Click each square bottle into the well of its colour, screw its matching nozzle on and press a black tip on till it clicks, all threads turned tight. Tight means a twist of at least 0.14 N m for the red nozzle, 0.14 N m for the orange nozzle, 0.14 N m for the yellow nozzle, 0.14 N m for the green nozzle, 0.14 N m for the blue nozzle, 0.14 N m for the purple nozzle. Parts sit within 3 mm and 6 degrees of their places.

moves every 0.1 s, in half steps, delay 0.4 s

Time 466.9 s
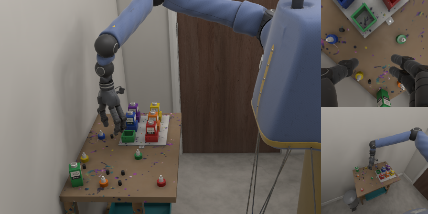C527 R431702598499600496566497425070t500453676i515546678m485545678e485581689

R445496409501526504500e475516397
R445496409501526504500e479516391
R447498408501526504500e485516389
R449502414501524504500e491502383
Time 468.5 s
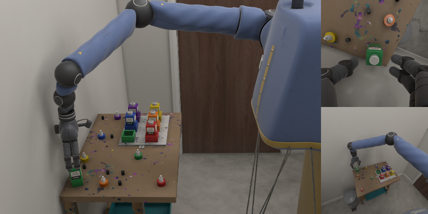C527 R400706550494600498524500403070t500453676i515546678m485545678e472589632

R501538497t500511500i500488500m500488500
R501522497t500503500i500498500m500498500
R503512497t500513496i500491497m500490497
Rt500526490i500481494m500481494
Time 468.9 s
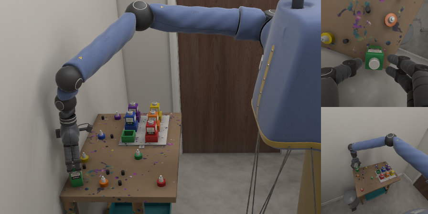C527 R400713550495600499524500403050t500463676i515536678m485536678e472592631

Rt500533485i500475491m500474491
hold
Rt500533486i500474491m500474491
R504502499t500532487
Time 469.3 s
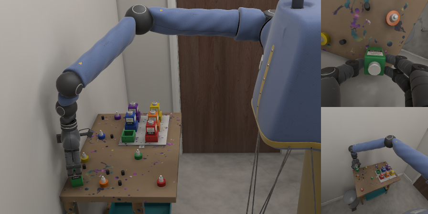C527 R400717550494600498523500403038t500469676i515530677m485530677e471596631

hold
hold
hold
hold
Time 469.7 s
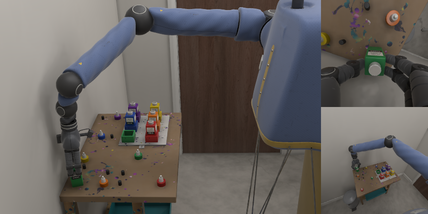C527 R400717550494600498523500403036t500471675i515529677m485529677e471596631

R507488502500496500500
R511476509500494500500
R520468529500486500500
R533468548500476500500e507466559
R544470570500466500500e511458579
R552476582500458500500e515460592
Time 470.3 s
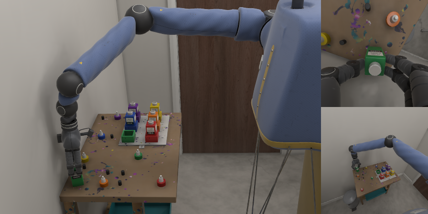C527 R400715551494600498526499403036t500471675i515529677m485529677e471595633

R554480590499456498500e520464599
R557482591499454498500
R556480589499454498500
R556482589501456497500
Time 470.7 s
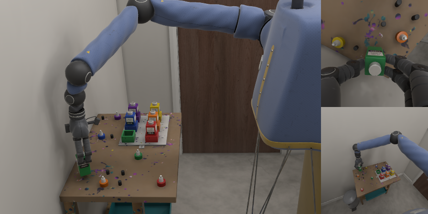C527 R407710562494600497543500410036t500471675i515529677m485529677e473588645

R556482589501456497500e533468582
R556482587501454497500e537466581
R556480587499454498500e539470580
R556480587499456498500e541476579
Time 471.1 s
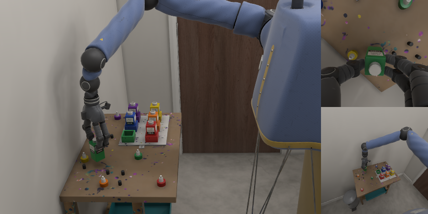C527 R420707584496600495573499432036t500471675i515529677m485529677e480578672

R556482589501456497500e544474578
R554482588501456497500e546474571
R552486582501458497500e544480565
R546490571501464497500e540486558
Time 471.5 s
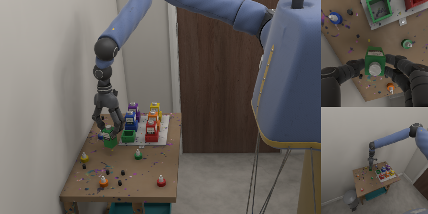C527 R430704600498600493590499456036t500471675i515529677m485529677e486572685

R534502552502474499500
R520512529502484499500e510522530
R510516511502492499500e499538523
R505512503e495538516
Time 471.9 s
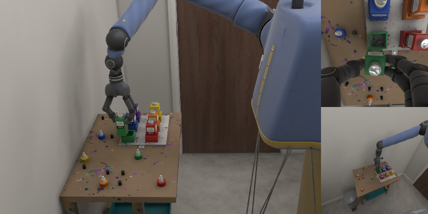C527 R442702618501600493599498486036t500471675i515529677m485529677e497567702

R502504499e497522509
Re499508503
R501496497500500500500
hold
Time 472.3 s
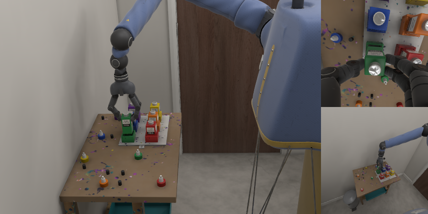C527 R445705625502600494600498497037t500470675i515530677m485530677e500571710

R501496497
R501496497500506500500
R501498496500510500500
R501502496
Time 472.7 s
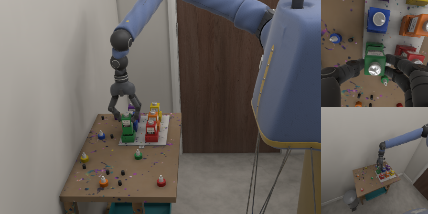C527 R445705625502600494600498497037t500470675i515530677m485530677e500571710

R501508497
R501514497498502501500
R501520497
R502524499500504500500
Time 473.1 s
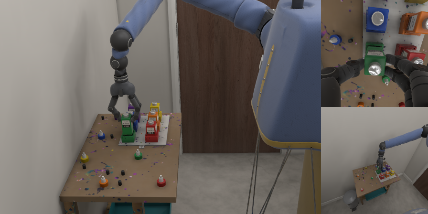C527 R445706625502600494600498492037t500470675i515530677m485530677e500572710

R503524497500506500500
R503522497500506500500
R501518497500504500500
R503520497
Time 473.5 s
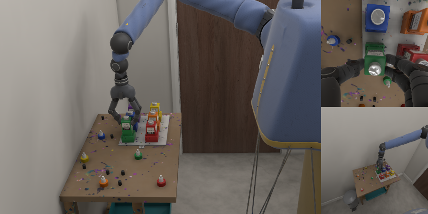C527 R445710625502600493600498490037t500470675i515530677m485530678e499576710

R504522499
R504524499e493518498
R504530499500502500500e493518498
R504530499
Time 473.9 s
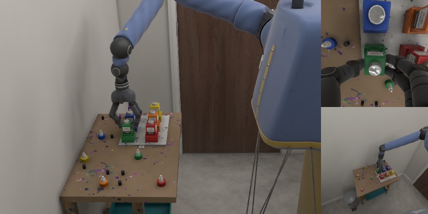C527 R445715625502600493599498488037t500470675i515530677m485530677e498579710

hold
hold
R504520499t500525491i500479494m500479494
R503512497t500508498i500493499m500492499
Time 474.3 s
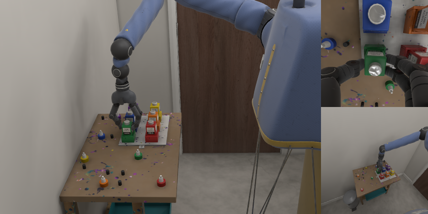C527 R445715625501600493599498488037t500471675i515530677m485530677e497579710

R503504497t500499500i500500501m500500501
R503494497t500498500i500501500m500501500
R503480497t500497500i500502500m500502500
R504466494t500496500i500503499m500503499
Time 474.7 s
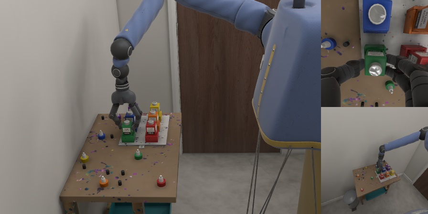C527 R445715625501600493599498488037t500471675i515531677m485531677e497579710

R508450487501494502500t500492501i500506500m500506500
R513448475503482501500
R521472447504460501500t500494501i500504501e480470452
R530506419504438501500t500497501e461480424
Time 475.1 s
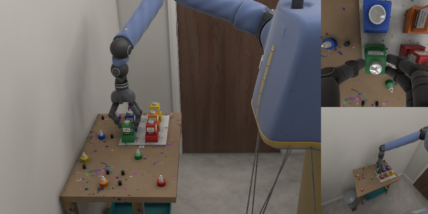C527 R445712625501600493599498487044t500467675i515534677m485534678e498577711

R536526402505428503500e452492410
R537528402505426503500e454496410
R539528405503428503500e459502412
R536528410501432504500e464502415
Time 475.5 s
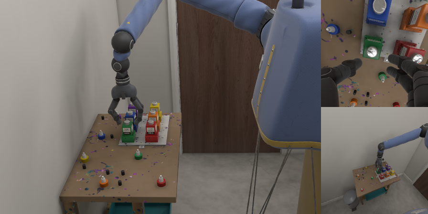C527 R449707614502600496599499515057t500460676i515539678m485539678e495571701

R529532434501448504500
R518532458501468502500
R508526480500486500500
R504518492498494501500
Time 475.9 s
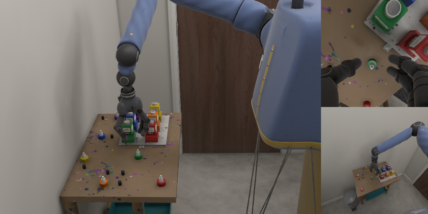C527 R455713597501600499582500558058t500459676i515540678m485539678e488569686

R501508497
hold
hold
hold
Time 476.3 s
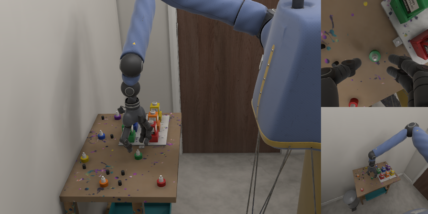C527 R458719589500600500567500574058t500459677i515540678m485539678e483572676

R503522497t500504500i500496500m500496500
R501544497t500512500i500488500m500488500
R501550497t500512500
R501536497t500512500i500488500m500488500
R504524499t500510500i500489500m500489500
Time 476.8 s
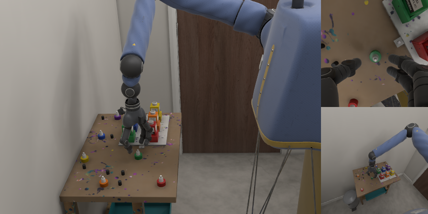C527 R458720589500600499567501574057t500459677i515539678m485539678e482574676

R502512499t500504499i500497499m500497499
Rt500509497i500493498m500494498
Rt500515494i500489496m500491496
Ri500488497m500489497
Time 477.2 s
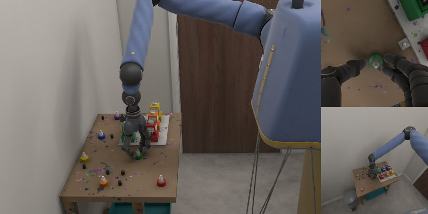C527 R458729589500600499567500574034t500471677i515528678m485528678e480580675

Rt500514495i500487496
hold
hold
hold
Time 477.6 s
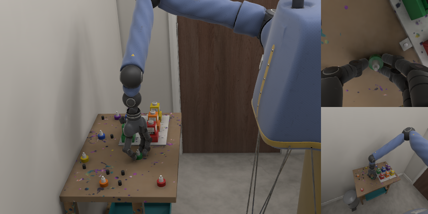C527 R458731589500600499567500574025t500477676i515525677m485523677e480581674

R500486500500498500500e504488499
R500470506500492500500
R495452518501476502500t500512496i500489497m500492498
R492444532500458500500t500509497i500491497m500494498
R484436549500436500500t500510497m500493498
R480432561500420500500t500512496i500490497m500492497e540432538
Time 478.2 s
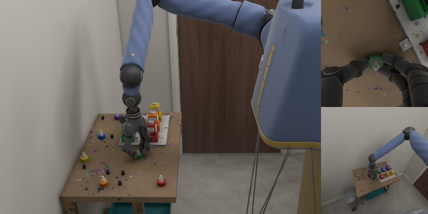C527 R458728590500600499565500576024t500477676i515524677m485523677e481578675

R476432569502412499500t500514495i500488497m500490497e543426534
R476434569502412499500e543434534
R477440566500414500500i500488496e542442533
R479448566500414500500e540452533
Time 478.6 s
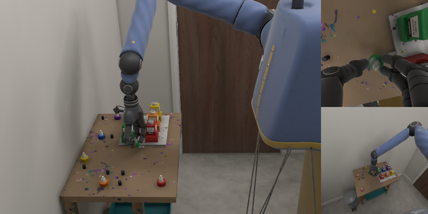C527 R455716600499600499528501596024t500476676i515524677m485523677e488565682

R480460561502420499500e529490550
R482470554502430499500e518532568
R486492540502448499500e506552563
R493510525500468500500e497554543
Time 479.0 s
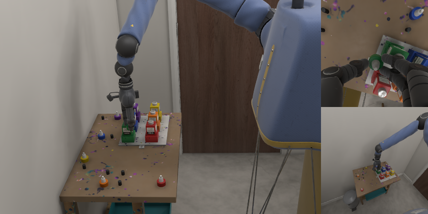C527 R450705613500600499473501596024t500477676i515524678m485523677e495554687

R499516509502484499500e492540521
R502512499t500513496i500489497m500492498e492524507
R503506495501498502500t500509497i500492498m500494499e496510499
Re498506501
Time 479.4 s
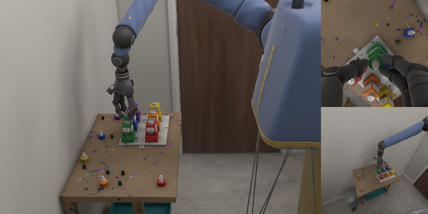C527 R446701624500600499432501573024t500477676i515524677m485522677e500559701

R502498499m500494498
hold
hold
hold
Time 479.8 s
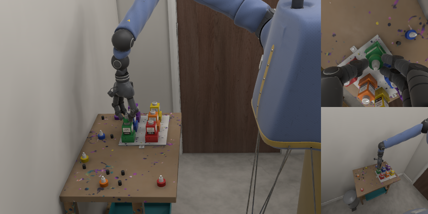C527 R446704624500600500429500571025t500476676i515524678m485523678e499561702

hold
R501500497
R502502499
R502504499
R501506497
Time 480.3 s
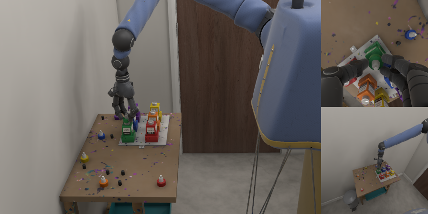C527 R446704624500600499430500571025t500476676i515524678m485523677e499562702

R503508497500504500500
R503508497500526500500t500510497i500490497m500493498
R503510497500552500500t500512496i500489496m500492497e491548518
R503508495500572500500t500513495i500488496m500490497e490566526
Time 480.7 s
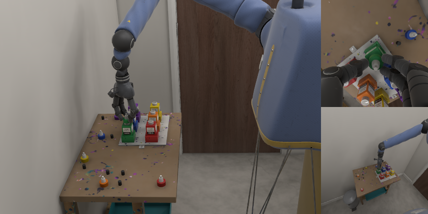C527 R446705624500600499430500571025t500476676i515524678m485523677e499562702

R501508496499582498500t500514495i500487496
R501508496499590498500
R501508496500596500500
R501508496502600499500e495532510
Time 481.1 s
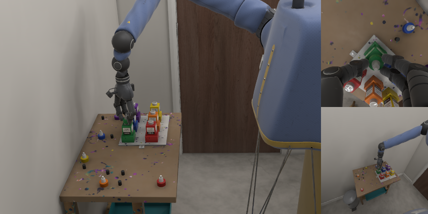C527 R446705624499600500456500590024t500477675i515524677m485523677e498569706

R501508496500600500500e497528509
R501506496500598500500
R501506497500594500500e497518505
R501508497500594500500
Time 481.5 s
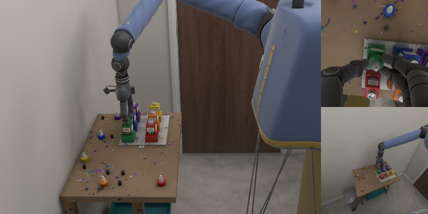C527 R446706624499600500513501599024t500477675i515524677m485523677e497574708

R501506497500596500500e498520507
R499506498500598500500
R499508498500600500500
R502506499500600500500e497534509
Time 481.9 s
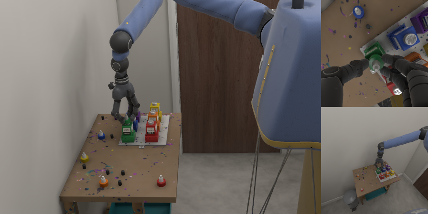C527 R445706624499600500579500561024t500477675i515524677m485523677e497578709

R502506499500600500500
R502506499500600500500e499528509
R502506499500600500500
R502506499500600500500e499530509
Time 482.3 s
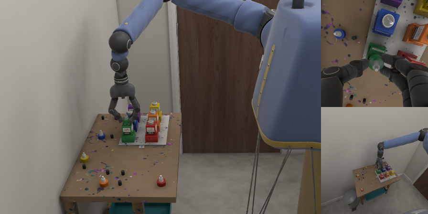C527 R445706625500600500600500495024t500477675i515524677m485523677e497583711

R502506499500600500500
R504506499500600500500e501524510
R504506499500600500500
R504506499500600500500
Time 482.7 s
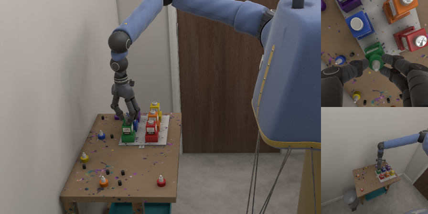C527 R445706625500600500578500437024t500477675i515524677m485523677e497586712

R503506497500600500500e501528510
R503506497500600500500
R503506497500600500500e499524504
R503506497500600500500
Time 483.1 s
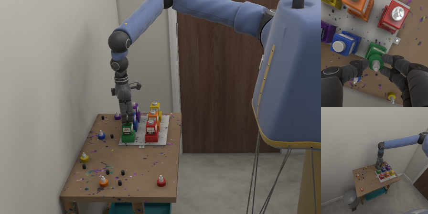C527 R445706626500600500508500400024t500477675i515524677m485523677e497592715

R503506497500596500500e502514506
R503506497500590500500e501484497
R505506496500586500500e499448484
R503506497500572500500e500438479
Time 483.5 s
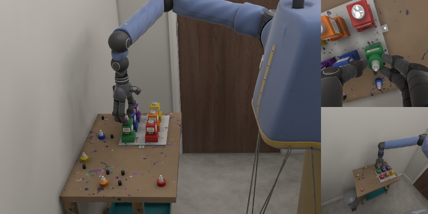C527 R445706626500600500448500415024t500477676i515524677m485522677e497595715

R503506497500542500500
Re501492497
hold
hold
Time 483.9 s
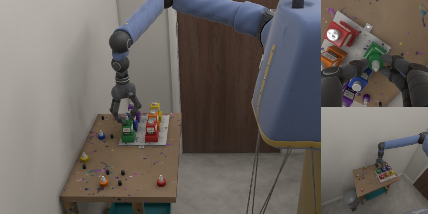C527 R446706625500600500407500463024t500476676i515523677m485522677e497590714

R502502499t500509498i500493498m500495499
R501500497500498500500t500501500i500499500m500499500
R501498497500488500500t500499500i500501500m500501500
R502496499500478500500t500498500i500503500m500503500
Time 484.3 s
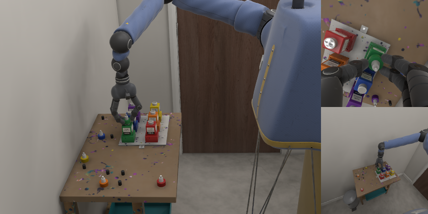C527 R446706625500600500404500474024t500476676i515523677m485522677e497584713

R502496499500464500500t500498500
R501496497500448500500e498490492
R499496498500426500500
R499496498500410500500e499480490
R499496498500400500500t500500499
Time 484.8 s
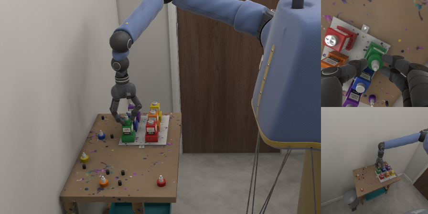C527 R446706625500600500407500463029t500474676i515526677m485524677e498583713

R497496499501398502500t500499500m500501500e501476489
R497498499501398502500
R499496496500400500500
R501496496500400500500e497482484
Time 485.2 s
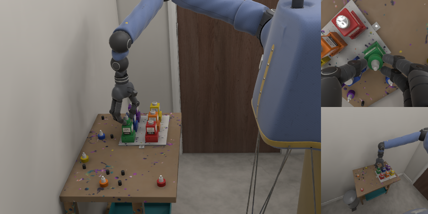C527 R445706625501600500441500419031t500473676i515527677m485525677e497579710

R499496496500398500500
R501498496500398500500e499474484
R501498496500398500500
R501496496501398502500e498478482
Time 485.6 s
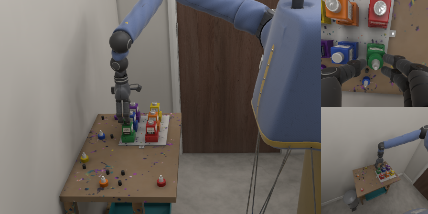C527 R445706625500600500511500401032t500472676i515527677m485526677e497574708

R503498495500398500500
R503498495500400500500i500499500e501476483
R503496495500400500500
R503496495500398500500e500472481
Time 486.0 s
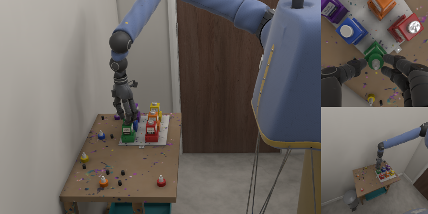C527 R444706625500600500570500428032t500472676i515527678m485526677e497569705

R503496497500398500500
R505498496498398501500e503474482
R505498496498398501500i500498500
R503496497500398500500
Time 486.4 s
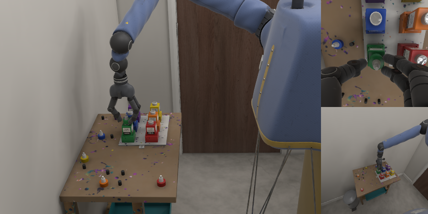C527 R444706624500600500600500503033t500472676i515528678m485526677e498562700

R506496498500400500500e501476479
R503496497500400500500i500499500
R504496499500400500500
R504498499500406500500e497520516
